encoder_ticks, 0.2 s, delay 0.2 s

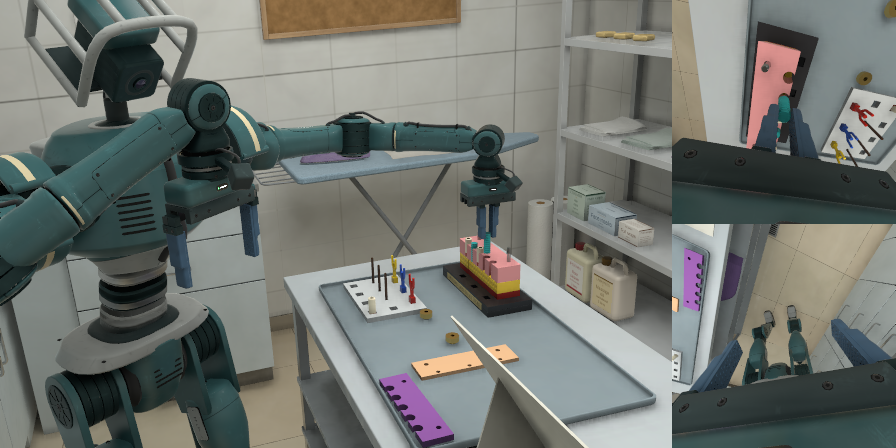R joints 96 34 -65 106 -76 115 -103, 396 -128 1229, 0 0 -100, 0 -100 0, 110. L joints 59 79 -59 61 84 -89 -57, 395 648 1017, -1 0 -100, -61 -79 1, 15. Torso joints 492. Base. Camera 1064 -689 1573, -60 73 -33, 78 62 -6
3144,2431,1305,3255,1183,3360,873,110,2721,2945,1382,2742,3008,1039,1399,15,492,0,0,2048

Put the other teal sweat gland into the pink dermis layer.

3144,2431,1305,3255,1183,3360,873,110,2710,2941,1379,2735,3012,1054,1396,9,492,0,0,2048
